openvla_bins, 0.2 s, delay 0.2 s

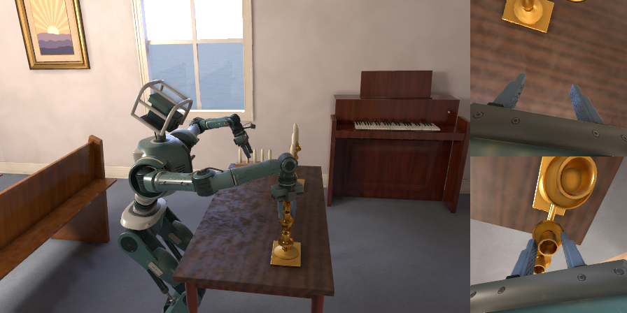R 194 218 1395, 3 94 34, 95 -14 29, 39. L 81 -16 2066, 44 87 23, -18 34 -92, 73. Base. Camera 930, -3 -94 -34

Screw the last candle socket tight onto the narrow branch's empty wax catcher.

128 128 128 128 128 128 1 128 128 128 128 128 128 170 128 128 128
